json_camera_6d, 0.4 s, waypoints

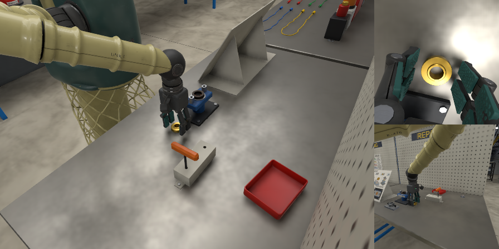R -36 -1 860, 5 74 67, -80 -37 47, 60. Base. Camera 1458, -6 -74 -67
{"arm": {"position": [-0.036, -0.001, 0.860], "rotation": [-0.592, 0.563, -0.577, -0.804, -0.368, 0.467], "gripper": 0.060}, "base": [0.000, 0.000, 0.000]}

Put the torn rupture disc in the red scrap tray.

{"arm": {"position": [-0.027, -0.072, 0.817], "rotation": [-0.592, 0.563, -0.577, -0.804, -0.366, 0.468], "gripper": 0.060}, "base": [0.000, 0.000, 0.000]}
